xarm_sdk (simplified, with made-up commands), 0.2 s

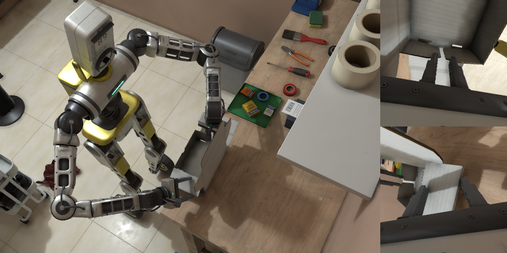R 485 -136 85, 35 73 -59, 46 -68 -57, 64. L 440 122 73, -10 -1 -100, -99 -6 10, 22. Base. Camera 901 -566 1560, -33 39 -86, 85 52 -9
right.set_servo_cartesian([485.4, -136.2, 85.2, -136.1, -35.1, 4.8])
right.set_gripper_position(491)
left.set_servo_cartesian([440.4, 122.0, 73.3, 174.4, -0.2, -86.4])
left.set_gripper_position(168)
base.move(0.0, 0.0, 0.0)

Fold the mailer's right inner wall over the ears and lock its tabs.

right.set_servo_cartesian([484.2, -118.6, 82.6, -139.1, -34.9, 5.0])
right.set_gripper_position(468)
left.set_servo_cartesian([441.4, 124.0, 62.3, 174.2, 0.0, -86.1])
left.set_gripper_position(189)
base.move(0.1, 0.0, 0.0)
